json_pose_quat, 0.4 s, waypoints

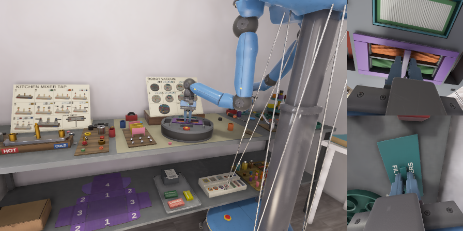R 619 -343 22, 0 0 -100, 99 11 0, 11. L 300 386 84, 0 -1 -100, -42 -91 0, 18. Base. Camera -702 831 422, 91 -32 -28, -32 -95 4
{"right": {"position": [0.619, -0.343, 0.022], "rotation": [0.000, -0.665, -0.747, 0.000], "gripper": 0.011}, "left": {"position": [0.300, 0.386, 0.084], "rotation": [0.002, 0.977, -0.215, 0.001], "gripper": 0.018}, "base": [0.000, 0.000, 0.000]}

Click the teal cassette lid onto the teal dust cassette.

{"right": {"position": [0.609, -0.349, 0.118], "rotation": [-0.001, -0.685, -0.729, 0.000], "gripper": 0.000}, "left": {"position": [0.311, 0.365, 0.127], "rotation": [-0.020, 0.990, -0.139, 0.023], "gripper": 0.024}}
